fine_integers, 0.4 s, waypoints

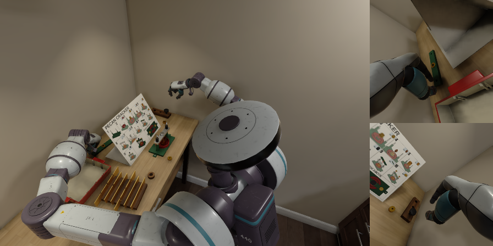R 840 -510 233, 35 -14 -93, 87 42 27, 14, tips 21 34 153, 23 82 154, 9 54 93. L 929 131 51, 29 21 -93, -45 89 7, 6, tips 21 -39 153, 23 -77 155, 9 -54 93. Base. Camera -61 406 1011, 51 -59 -63, -73 -68 6
83952,-51008,23344,15059,23149,1127,1378,2144,3406,15309,2288,8225,15443,856,5424,9342,92921,13083,5118,-6334,27240,2082,623,2131,-3903,15284,2345,-7739,15474,856,-5392,9276,0,0,0

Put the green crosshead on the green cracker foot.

83941,-51014,23346,15060,23148,1126,1384,2148,3368,15311,2253,8227,15436,824,5429,9357,93151,13079,3068,-6292,27220,2124,600,2132,-3881,15287,2371,-7877,15528,856,-5384,9254,-12,-9,0
